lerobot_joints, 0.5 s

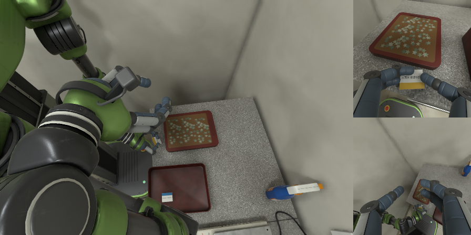R joints 31 72 132 -62 94 -27, 399 -175 1460, 55 57 -61, 48 -82 -32, 33, tips 0 -26 145, 12 25 147, -12 25 147. L joints -70 -18 129 -33 -62 153, 350 -48 900, 75 18 -64, 20 -98 -4, 23, tips 0 23 129, 12 -5 129, -12 -29 130. Torso joints 584. Camera 431 -369 1732, 2 46 -89, 99 -12 -4
{"right_j1.pos": 31.2, "right_j2.pos": 71.9, "right_j3.pos": 132.0, "right_j4.pos": -62.0, "right_j5.pos": 94.5, "right_j6.pos": -27.0, "right_grip.pos": 26, "right_thumb_x.pos": 0.0, "right_thumb_y.pos": -25.5, "right_thumb_z.pos": 145.2, "right_index_x.pos": 11.5, "right_index_y.pos": 24.8, "right_index_z.pos": 147.0, "right_middle_x.pos": -11.5, "right_middle_y.pos": 24.8, "right_middle_z.pos": 147.0, "left_j1.pos": -69.9, "left_j2.pos": -17.9, "left_j3.pos": 129.1, "left_j4.pos": -33.4, "left_j5.pos": -61.9, "left_j6.pos": 153.3, "left_grip.pos": 18, "left_thumb_x.pos": 0.0, "left_thumb_y.pos": 23.5, "left_thumb_z.pos": 128.6, "left_index_x.pos": 11.5, "left_index_y.pos": -5.2, "left_index_z.pos": 129.0, "left_middle_x.pos": -11.5, "left_middle_y.pos": -28.6, "left_middle_z.pos": 130.0, "t1.pos": 584.1}

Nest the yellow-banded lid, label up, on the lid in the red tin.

{"right_j1.pos": 31.2, "right_j2.pos": 71.8, "right_j3.pos": 132.1, "right_j4.pos": -62.0, "right_j5.pos": 94.5, "right_j6.pos": -27.0, "right_grip.pos": 26, "right_thumb_x.pos": 0.0, "right_thumb_y.pos": -25.8, "right_thumb_z.pos": 145.2, "right_index_x.pos": 11.5, "right_index_y.pos": 24.7, "right_index_z.pos": 147.0, "right_middle_x.pos": -11.5, "right_middle_y.pos": 24.7, "right_middle_z.pos": 147.0, "left_j1.pos": -64.7, "left_j2.pos": -14.4, "left_j3.pos": 133.4, "left_j4.pos": -9.2, "left_j5.pos": -61.1, "left_j6.pos": 125.8, "left_grip.pos": 17, "left_thumb_x.pos": 0.0, "left_thumb_y.pos": 22.2, "left_thumb_z.pos": 127.9, "left_index_x.pos": 11.5, "left_index_y.pos": -5.3, "left_index_z.pos": 130.1, "left_middle_x.pos": -11.5, "left_middle_y.pos": -26.2, "left_middle_z.pos": 129.1, "t1.pos": 584.2}
